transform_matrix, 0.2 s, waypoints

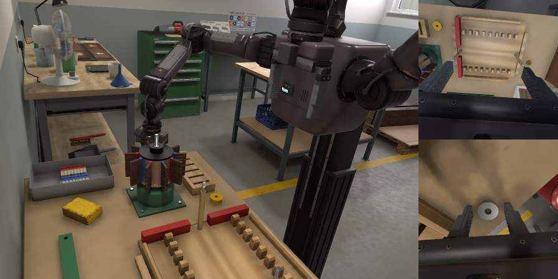R 483 -312 15, 0 0 -100, 72 -69 0, 49. L 375 238 424, 0 0 -100, 0 100 0, 110. Base. Camera 812 688 609, -45 -79 -43, -89 46 9
right matrix: 0.690 0.724 -0.004 0.483 0.724 -0.690 0.002 -0.312 -0.001 -0.005 -1.000 0.015; gripper: 0.049
left matrix: -1.000 0.000 -0.002 0.375 0.000 1.000 0.000 0.238 0.002 0.000 -1.000 0.424; gripper: 0.110
base: 0.000 0.000 0.000

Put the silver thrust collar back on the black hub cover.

right matrix: 0.691 0.723 -0.002 0.483 0.723 -0.691 0.001 -0.312 -0.001 -0.002 -1.000 0.015; gripper: 0.013
left matrix: -1.000 0.000 -0.001 0.375 0.000 1.000 0.000 0.237 0.001 0.000 -1.000 0.424
